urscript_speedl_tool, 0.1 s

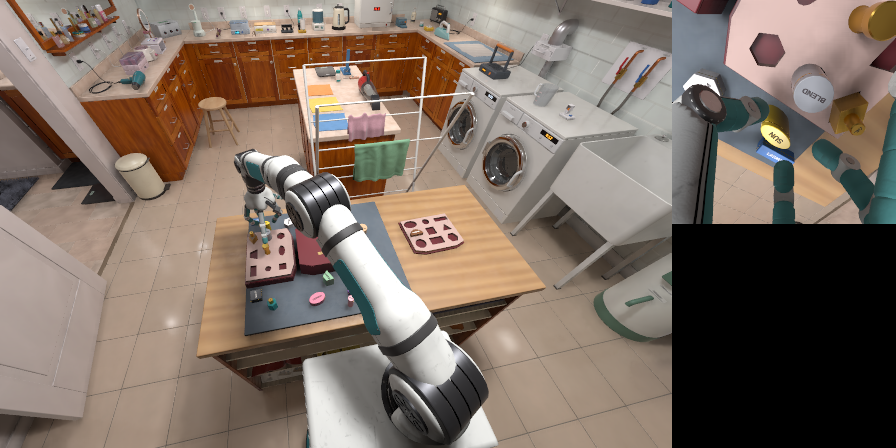R -265 715 644, -1 100 -1, -99 -1 11, 48, tips 0 -32 146, 113 -37 129, 19 26 146, -19 26 147, -111 -36 130. Base. Camera 839, 0 76 65, 100 0 0

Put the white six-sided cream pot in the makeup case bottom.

speedl(in_tool([-0.063, -0.079, 0.000, 0.01, -0.01, -1.59]), a=5)
rq_move(178)
set_thumb([0.000, 0.000, 0.000])
set_index([0.000, 0.000, 0.000])
set_middle([0.000, 0.000, 0.000])
set_ring([0.000, 0.000, 0.000])
set_little([0.000, 0.000, 0.000])
set_base([0.000, 0.000, 0.00])
